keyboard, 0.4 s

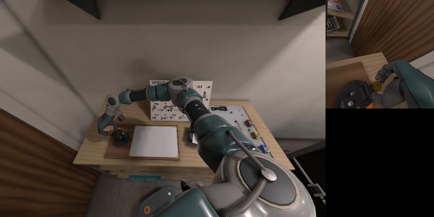R -307 578 308, 1 100 0, -83 1 -55, 29, tips 15 25 124, 24 69 125, 6 69 125, -10 41 66, -21 39 60. Base. Head -29 50. Camera 703, 0 77 64, 100 0 0

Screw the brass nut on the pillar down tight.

> a1 f2 q32
